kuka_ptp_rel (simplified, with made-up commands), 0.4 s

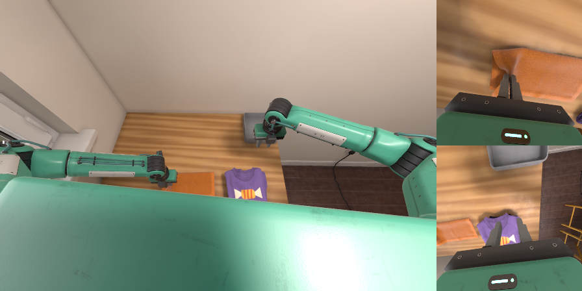R joints 57 38 -82 106 -118 85 59, 512 -149 220, 0 0 -100, 13 -99 0, 34. L joints 43 54 -99 110 42 -59 80, 349 270 48, 0 -1 -100, 13 -99 1, 4. Torso joints 883. Base. Head 6 60. Camera 122 8 857, 50 5 -87, 10 -99 0

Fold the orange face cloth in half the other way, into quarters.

L: PTP_REL {A1 0.73, A2 -0.11, A3 0.59, A4 2.29, A5 -0.23, A6 -2.73, A7 1.27}
L: GRIP(0.0)
